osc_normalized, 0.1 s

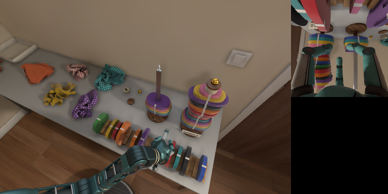R 492 -344 986, 79 -9 -61, 37 85 36, 43, tips 0 -30 152, 26 15 152, -26 15 152. Base. Camera 246 -358 1692, 53 22 -82, 30 -95 -6

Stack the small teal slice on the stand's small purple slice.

[-0.096, -0.038, -0.016, -0.046, 0.073, 0.064, 0.41, 0.000, 0.000, 0.000, 0.000, 0.000, 0.000, 0.000, 0.000, 0.000, 0.000, 0.000, 0.000]
